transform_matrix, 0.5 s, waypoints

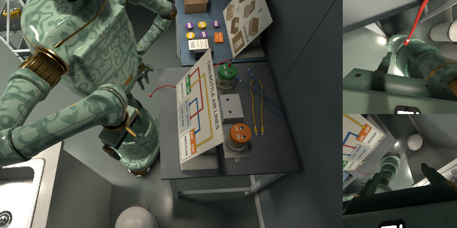R 372 -294 1321, 0 0 -100, 0 -100 0, 110. L 74 174 815, 23 -13 -96, -7 -99 12, 44. Base. Camera 630 -444 1959, -25 39 -89, 89 45 -5
right matrix: 1.000 0.000 -0.001 0.372 0.000 -1.000 0.000 -0.294 -0.001 0.000 -1.000 1.321; gripper: 0.110
left matrix: 0.971 -0.068 0.231 0.074 -0.039 -0.991 -0.129 0.174 0.237 0.116 -0.964 0.815; gripper: 0.044
base: 0.000 0.000 0.000

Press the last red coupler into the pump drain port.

left matrix: 0.944 -0.124 0.305 0.066 -0.069 -0.980 -0.185 0.166 0.322 0.154 -0.934 0.796
